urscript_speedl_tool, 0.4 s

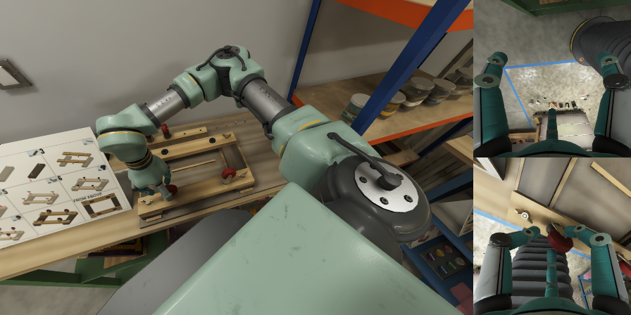R -231 487 252, 0 100 0, 96 0 27, 45, tips 0 -30 146, 27 15 147, -27 15 146. L -508 323 -105, 0 100 0, 74 0 68, 142, tips 0 82 147, 71 -41 147, -71 -41 147. Base. Head -42 52. Camera 604, 0 79 61, 100 0 0

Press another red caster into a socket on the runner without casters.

speedl(in_tool([0.008, 0.158, -0.079, 0.00, 0.00, 0.00]), a=5) # right
rq_move(173) # right
set_thumb([0.000, 0.000, 0.000]) # right
set_index([0.000, 0.000, 0.000]) # right
set_middle([0.000, 0.000, 0.000]) # right
speedl(in_tool([0.000, 0.000, 0.000, 0.00, 0.00, 0.00]), a=5) # left
rq_move(0) # left
set_thumb([0.000, 0.000, 0.000]) # left
set_index([0.000, 0.000, 0.000]) # left
set_middle([0.000, 0.000, 0.000]) # left
set_base([0.000, 0.000, 0.000])
set_head([0.00, 0.00])
